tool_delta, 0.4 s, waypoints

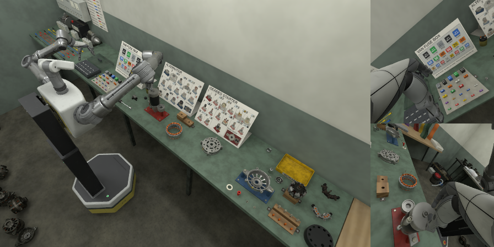R -231 1004 1208, 0 100 1, 2 1 -100, 8, tips 17 33 122, 18 69 124, 7 46 80, -11 43 71. L -803 949 1548, 0 100 0, -68 0 -74, 104, tips 9 10 133, 25 -112 135, 6 -113 135, -11 -113 131. Base. Camera 1254, 1 76 66, 100 -2 0

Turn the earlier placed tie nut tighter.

R477526498499500404499t500500500i500499500m500500500r500500500 L501499500500500500500 B500500500
